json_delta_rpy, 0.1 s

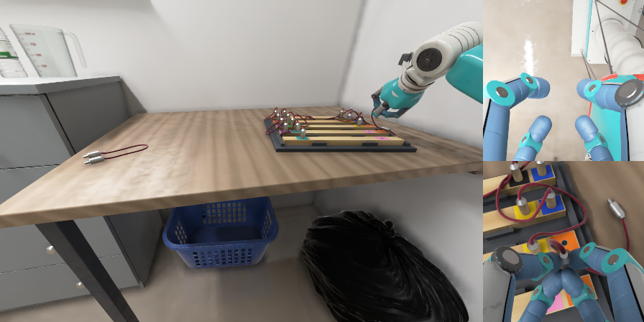R 573 -560 86, 64 -37 -67, -76 -36 -54, 1, tips 0 -11 120, 13 0 121, 0 4 116, -5 0 116. L 232 280 309, -17 0 -99, 70 -71 -12, 34, tips 0 24 123, 24 0 123, 0 -24 123, -24 0 123. Base. Head -14 29. Camera 165 -23 204, 85 -22 -48, -25 -97 0

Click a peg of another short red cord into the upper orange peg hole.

{"right": {"position": {"x": 8.9, "y": -5.4, "z": -6.6}, "rotation": {"roll": -0.6, "pitch": -0.2, "yaw": 0.0}, "grip": 0.00}}
